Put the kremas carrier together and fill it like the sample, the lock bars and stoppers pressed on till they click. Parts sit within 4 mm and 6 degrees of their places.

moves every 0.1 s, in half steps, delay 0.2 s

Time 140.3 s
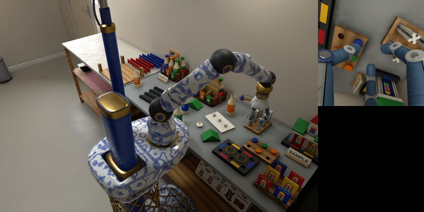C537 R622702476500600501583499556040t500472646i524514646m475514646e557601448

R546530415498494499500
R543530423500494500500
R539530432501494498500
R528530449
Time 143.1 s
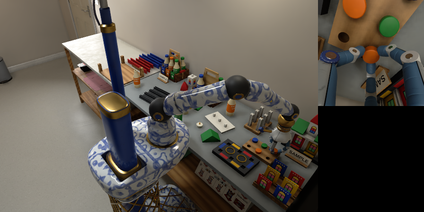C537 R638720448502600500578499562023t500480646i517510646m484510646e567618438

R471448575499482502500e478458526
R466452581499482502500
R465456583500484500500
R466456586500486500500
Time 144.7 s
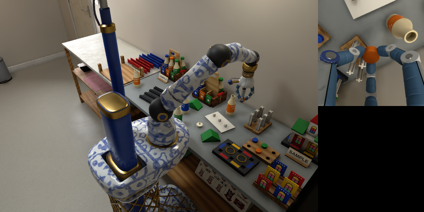C537 R609689521501600500542500591023t500480646i517510646m484510646e554600468

R479498556502488501500
R483502541500490500500
R491502520i484490491m515492492
hold
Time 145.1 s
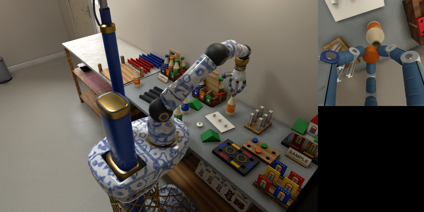C537 R604688534500600501533499594023t500480646i517510646m484510646e554602475

hold
hold
R500500500
R500502500t500522488i473483481m526485482
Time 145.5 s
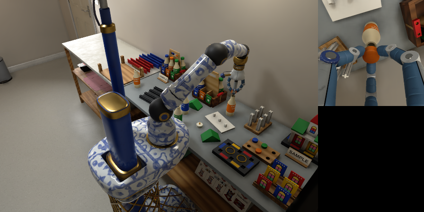C537 R604688535500600501533499595023t500480646i517510646m484510646e554602475

R502506501t500533477i461477464m538478465
R502508501t500536474i458476459m541476460
R502508501i458476459
R500508500
R500508500t500534476
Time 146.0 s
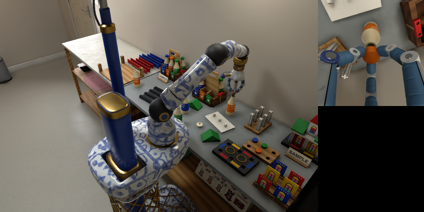C537 R604690535500600501533499594021t500482645i517510645m484510645e554603476

R500508500
R500508500
R500506500
hold
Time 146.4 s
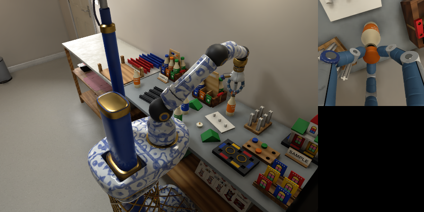C537 R604692535500600501533499594021t500482644i517510645m484510645e555604476

hold
R498500499
hold
R500500500
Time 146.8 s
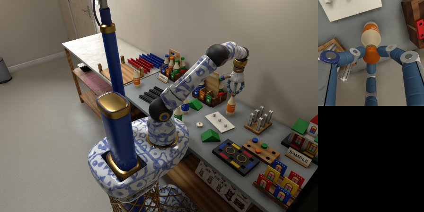C537 R604692535500600501533499594021t500482644i517510645m484510645e555604476

R500502500
R500510500
R500518500
R500522500
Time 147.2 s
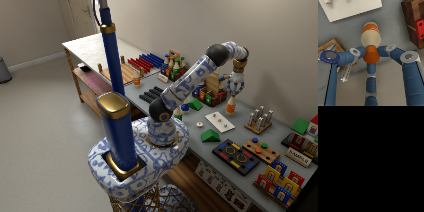C537 R604693535500600501533499594021t500482644i517510645m484510645e555604476

R500520500
R502528501
R504534502
hold
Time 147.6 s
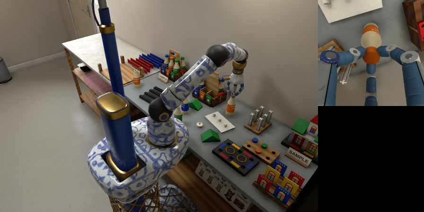C537 R604695535501600501533499594021t500482644i517510645m485509644e556605476

R504532502
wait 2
R504514502t500526485i467481476m531482476
R504500502t500508496i489494495m511494495
R504498502t500499500i500500501m500500501
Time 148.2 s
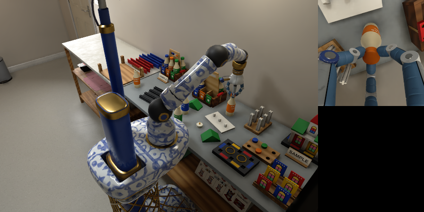C537 R604695535501600501533499594021t500482644i517510644m485509644e556605476

Rt500499500m499500500
Rt500499500i501500500m499501500
Rt500499499i501501499m499501499
hold
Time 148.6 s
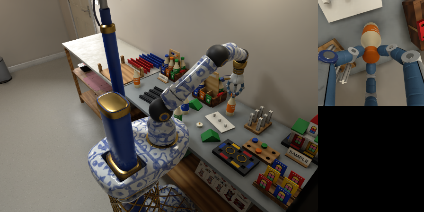C537 R604695535500600501533499594027t500478645i519511646m482510645e555605476

R500500500499500497500
R499500502492500492500
R498500504485498485500
R498500504480498481500
R497500503480500481500t500497503i501500502m498501502
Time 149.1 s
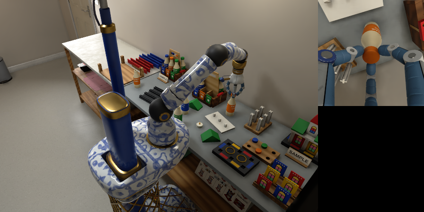C537 R604695535506600495532503595028t500477644i520511645m482511645e553604479

R497500501480500481500t500500503i499499502m500500502
R497500501481500483500t500501502i498499501m501499502
R499500502489500491500t500505500i500501500m503498500
R499500502495500496500t500501500m504497500
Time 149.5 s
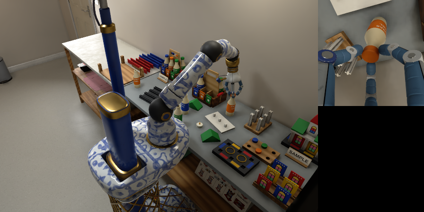C537 R604695535519596481533512594030t500476647i520511647m481511647e549603487

Ri501500500m505497500
Rt500502500i499499500m501500500
Rt500511496i488493495m510495495
Rt500518492i479488489m518490489
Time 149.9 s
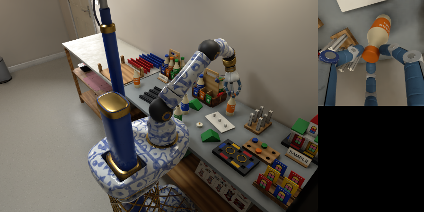C537 R604695535521595479533514593028t500477647i521512647m484509647e548603488

Rt500518491i479487488m519488488
Ri479487488m519488488
Rm519488488
hold
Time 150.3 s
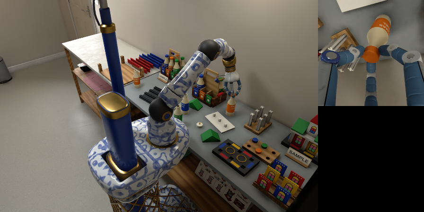C537 R604695535521595479533514593024t500480646i519512646m485509646e548603488

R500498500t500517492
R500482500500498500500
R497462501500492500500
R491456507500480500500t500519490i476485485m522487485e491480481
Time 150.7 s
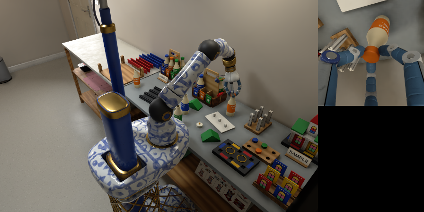C537 R604695535520596479533514593023t500480646i519512646m485509646e548603488

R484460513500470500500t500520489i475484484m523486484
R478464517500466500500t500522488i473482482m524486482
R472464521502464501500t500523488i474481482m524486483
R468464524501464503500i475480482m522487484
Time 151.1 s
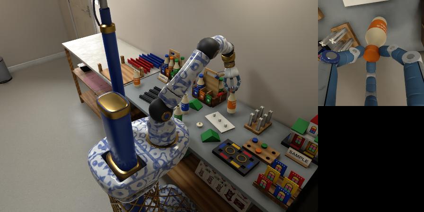C537 R601685538525595483514514598021t500480646i517513645m487507645e545598484

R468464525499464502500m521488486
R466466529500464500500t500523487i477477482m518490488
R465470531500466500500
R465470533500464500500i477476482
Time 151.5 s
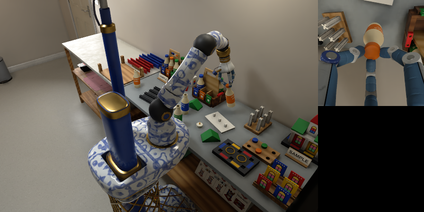C537 R594678544528596491486513598019t500480646i516514645m490506643e541593482

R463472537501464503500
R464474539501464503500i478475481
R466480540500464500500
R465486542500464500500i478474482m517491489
